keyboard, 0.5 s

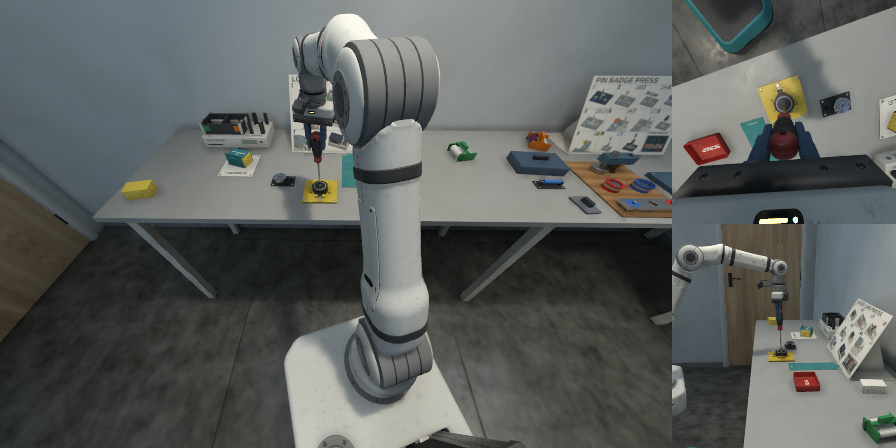R -59 364 627, -1 100 2, -97 -1 23, 31. Base. Camera 567, 0 76 65, 100 0 0

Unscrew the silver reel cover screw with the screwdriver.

> d7 w3 q62 l1 x31
